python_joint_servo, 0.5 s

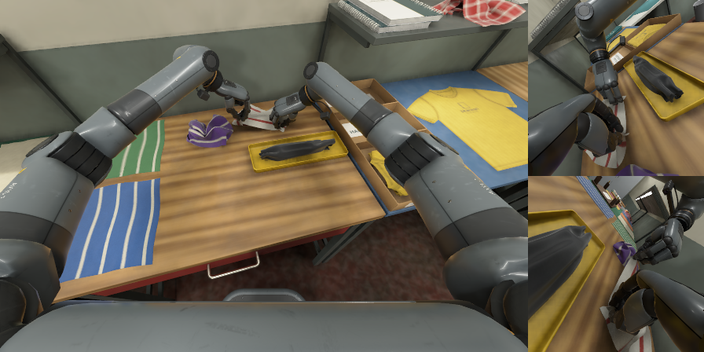R joints 63 29 -46 53 97 -64 -78, 715 -66 797, 25 11 -96, -7 99 9, 0, tips 17 42 121, 25 59 124, 6 57 123, -14 43 56. L joints 61 39 -47 74 87 -66 -33, 684 84 857, 1 0 -100, -36 93 0, 0, tips 17 -44 121, 24 -58 124, 6 -51 121, -14 -43 57. Torso joints 561. Base. Head 0 55. Camera 122 0 1305, 57 0 -82, 0 -100 0
right.servo_j([1.096, 0.501, -0.808, 0.933, 1.690, -1.110, -1.358])
right.gripper.move(0.000)
right.move_thumb(0.017, 0.042, 0.121)
right.move_index(0.025, 0.059, 0.124)
right.move_middle(0.006, 0.057, 0.123)
right.move_ring(-0.014, 0.043, 0.056)
left.servo_j([1.073, 0.678, -0.821, 1.289, 1.515, -1.157, -0.573])
left.gripper.move(0.000)
left.move_thumb(0.017, -0.044, 0.121)
left.move_index(0.024, -0.058, 0.124)
left.move_middle(0.006, -0.051, 0.121)
left.move_ring(-0.014, -0.043, 0.057)
torso.move(0.561)
base.move(0.000, 0.000, 0.000)
head.move(-0.001, 0.959)

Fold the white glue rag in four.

right.servo_j([1.129, 0.514, -0.812, 0.949, 1.682, -1.160, -1.343])
right.move_thumb(0.018, 0.052, 0.118)
right.move_index(0.024, 0.051, 0.121)
right.move_middle(0.006, 0.052, 0.121)
right.move_ring(-0.013, 0.042, 0.056)
left.servo_j([1.078, 0.688, -0.815, 1.305, 1.518, -1.168, -0.562])
left.move_thumb(0.019, -0.057, 0.116)
left.move_index(0.023, -0.049, 0.121)
left.move_middle(0.006, -0.050, 0.121)
left.move_ring(-0.013, -0.042, 0.057)
